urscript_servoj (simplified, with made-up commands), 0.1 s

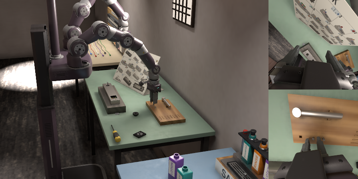R joints -6 58 44 42 0 36 -9, 531 -140 59, 1 0 -100, 26 -97 0, 26. L joints 15 28 3 109 0 41 32, 433 288 314, -1 -1 -100, 73 -68 0, 94. Torso joints 861. Base. Camera -86 -2019 938, 23 90 -38, 97 -25 0
right: servoj([-0.1051, 1.0119, 0.7694, 0.7278, -0.0061, 0.6242, -0.1505])
right: rq_move(185)
left: servoj([0.2643, 0.4823, 0.0552, 1.9028, 0.0084, 0.7088, 0.5528])
left: rq_move(0)
set_torso([0.861])
set_base([0.000, 0.000, 0.0000])

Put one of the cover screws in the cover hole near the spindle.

right: servoj([-0.1055, 1.0555, 0.7776, 0.6837, -0.0066, 0.6152, -0.1497])
left: servoj([0.2645, 0.4839, 0.0528, 1.9044, 0.0086, 0.7080, 0.5524])
set_base([0.000, 0.000, 0.0001])
